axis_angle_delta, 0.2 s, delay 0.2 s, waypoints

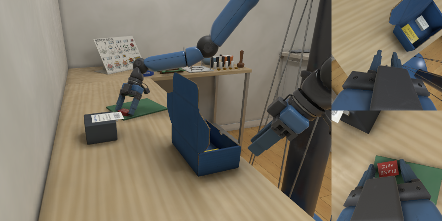R 622 -438 30, 51 27 -82, 46 -89 0, 72. L 538 242 151, 34 -48 -81, -82 -58 0, 30. Base. Camera 969 592 432, -45 -82 -35, -88 48 -1

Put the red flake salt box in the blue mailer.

right position: 0.0 0.0 0.0; rotation: -0.15 0.12 0.98 0.6; gripper: 6.6
left position: 0.0 0.0 0.0
base: -0.1 0.1 0.0
